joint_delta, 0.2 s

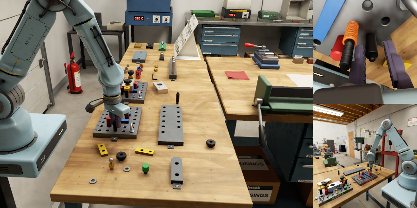R joints -3 28 17 132 -27 25 -19, 413 107 49, 0 0 -100, 77 -64 0, 25. Torso joints 567. Base. Camera 617 -812 600, -4 89 -45, 100 5 2

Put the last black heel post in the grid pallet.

R533455540485518571449500 B500500500
